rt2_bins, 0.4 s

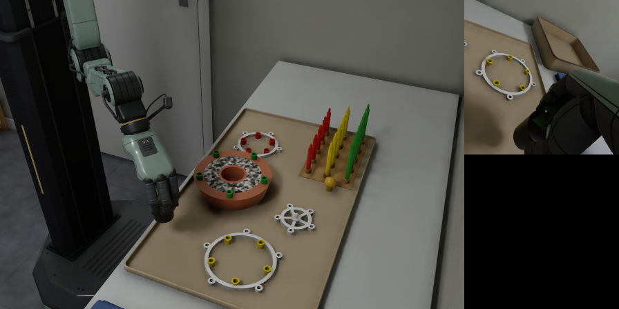R 495 -249 129, 0 0 -100, 86 -52 0, 49, tips 20 22 148, 28 89 150, 5 90 150, -16 84 145. Base. Camera 1055 -924 907, -39 70 -60, 87 49 0

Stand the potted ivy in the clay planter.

0 128 128 128 128 128 128 180 128 128 128 128 128 128 128 128 128 128 128 128 129 128 128
